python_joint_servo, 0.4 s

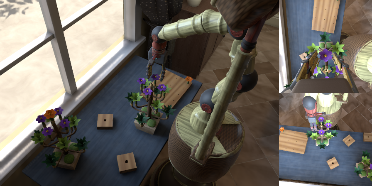R joints 8 -20 28 119 0 53 72, 382 -45 410, 0 0 -100, -98 -18 0, 61. Torso joints 248. Base. Camera -83 839 1390, 36 -56 -75, -82 -56 3
arm.servo_j([0.136, -0.345, 0.487, 2.078, 0.008, 0.917, 1.253])
arm.gripper.move(0.061)
torso.move(0.248)
base.move(0.000, 0.000, 0.000)

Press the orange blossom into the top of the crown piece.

arm.servo_j([0.195, -0.369, 0.421, 2.037, 0.006, 1.051, 1.196])
arm.gripper.move(0.068)
